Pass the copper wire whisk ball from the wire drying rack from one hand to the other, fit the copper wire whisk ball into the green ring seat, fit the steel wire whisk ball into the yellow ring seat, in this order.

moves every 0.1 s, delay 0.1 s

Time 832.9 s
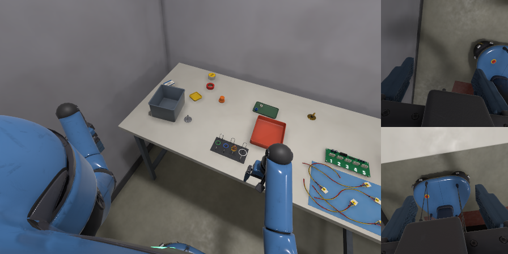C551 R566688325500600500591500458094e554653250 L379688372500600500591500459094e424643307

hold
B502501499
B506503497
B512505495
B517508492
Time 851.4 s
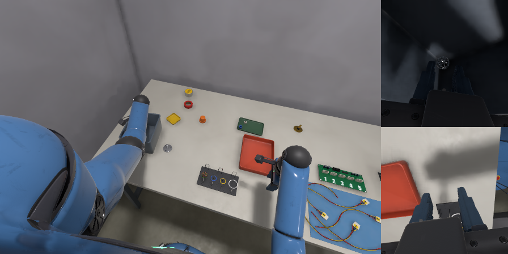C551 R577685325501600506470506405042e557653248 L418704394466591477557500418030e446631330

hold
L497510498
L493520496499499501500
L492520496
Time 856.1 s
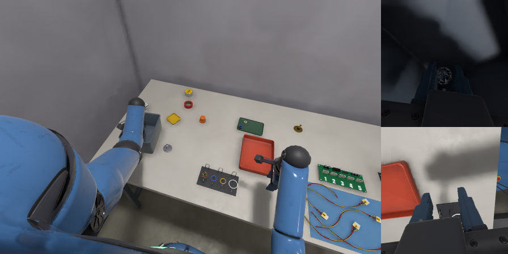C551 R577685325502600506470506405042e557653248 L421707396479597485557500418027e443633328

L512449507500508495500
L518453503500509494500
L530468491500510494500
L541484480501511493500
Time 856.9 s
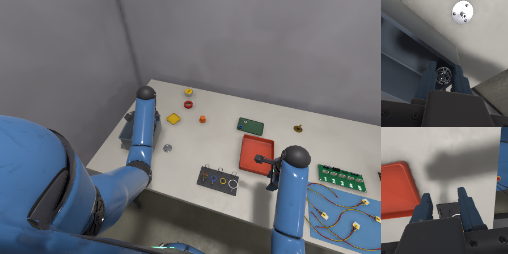C551 R577685325502600506470506405042e557653249 L448684388492600496531499405027e451644314

L547502473505509494500
L548502473503510493500
L548502472502509493500
L548502472501509493500
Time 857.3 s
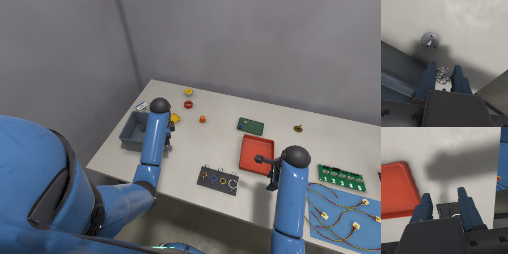C551 R577685325502600506470506405042e557653249 L469684375501600504517504402027e456651300

L548502472500509494500
L548501471499509494500
L548501471498509494500
L547502471498510495500
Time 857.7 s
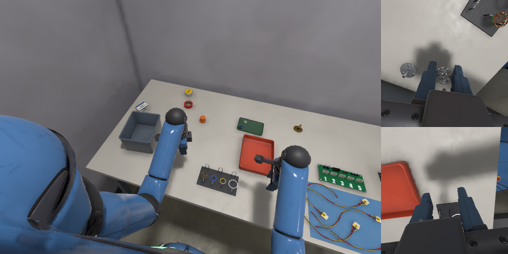C551 R577685325502600506470506405042e557653249 L490685363510599503504503400027e460654291

L547502470497510495500
L547502470496510496500
L547504470496510496500
L546507471497510496500
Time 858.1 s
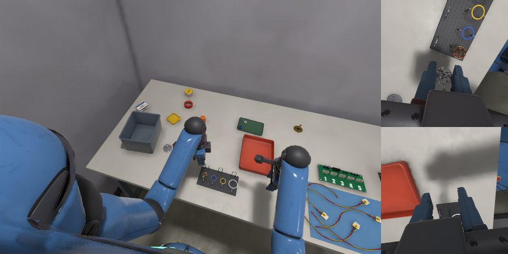C551 R577685325502600506470506405042e557653249 L511686350516599497489499401027e463655287

L544512473499510495500
L541517475500510494500
L532518480500509494500
L521516486500507495500
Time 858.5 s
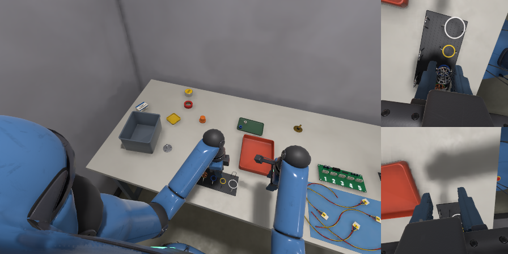C551 R577685325502600506470506405042e557653249 L530692338522597493473499404027e466655284

L511509492
hold
L500500500
hold
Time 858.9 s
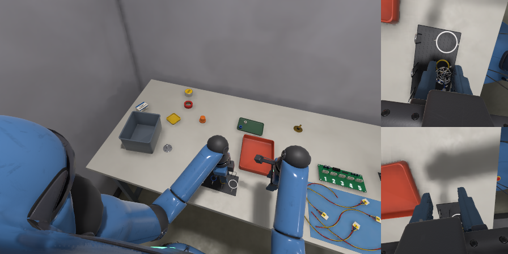C551 R577685325502600506470506405042e557653248 L534695335525597492469500405027e467655282

L500501500
L501505500
L501510500
L501512500
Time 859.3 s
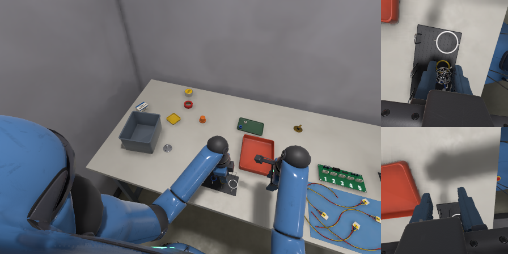C551 R577685325502600506470506405042e557653249 L534697335525597492469499405027e467655282

L501513500
L501512500
L501511500
L500506500
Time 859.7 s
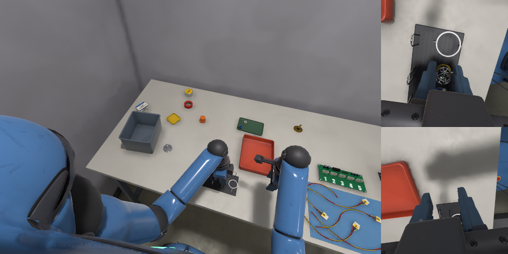C551 R577685325502600506470506405042e557653248 L535703335525597491469499405027e466655282

hold
hold
hold
L500500500500500500515
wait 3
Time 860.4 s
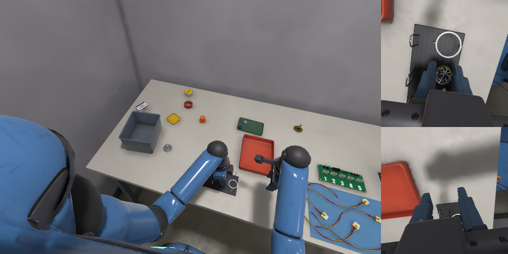C551 R577685325502600506470506405042e557653249 L535704335525597492469500405027e466655282

hold
L500500500
L499493500
L497480501
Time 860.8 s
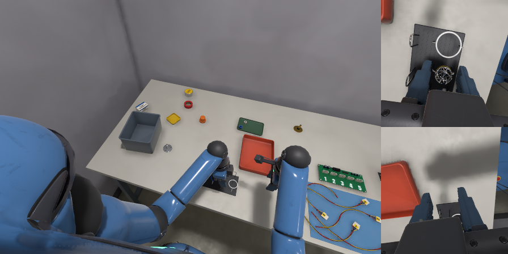C551 R577685325502600506470506405042e557653248 L535703335525597492469500405042e466655282

L491470500
L481464497
L473463495501500499500
L469466494502500498500
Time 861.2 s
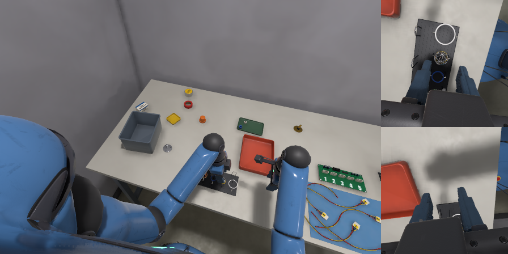C551 R577685325502600506470506405042e557653248 L528690335525596492469500405042e465656281

L472472495503499497500
L479480497504498496500
L488489498504499497500
L496496499
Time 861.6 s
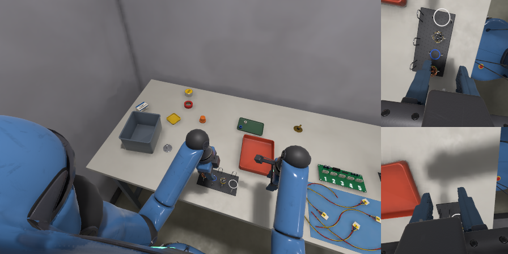C551 R577685325502600506470506405042e557653249 L518679333530595498471507404042e459657276

L500499500
hold
hold
hold
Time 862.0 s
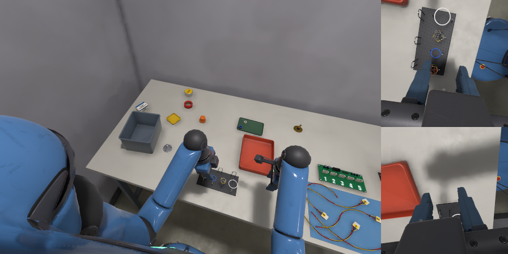C551 R577685325502600506470506405042e557653248 L517678333531595499471508405042e458657275

hold
hold
hold
hold
hold
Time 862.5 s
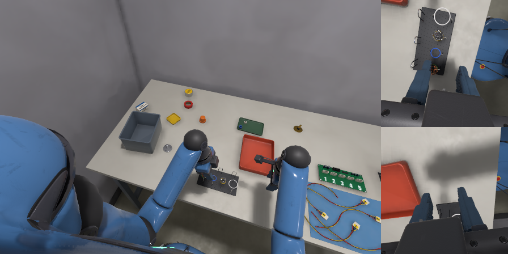C551 R577685325502600506470506405042e557653249 L517678333531595499471508405042e458657275

hold
hold
hold
hold
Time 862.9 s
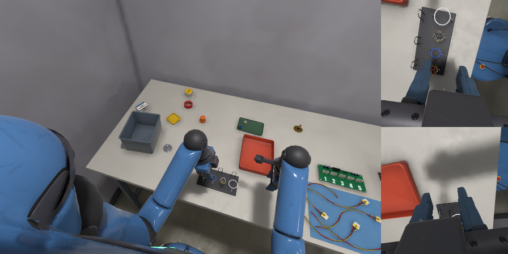C551 R577685325502600506470506405042e557653248 L517678333531595499471508405042e458657275

done
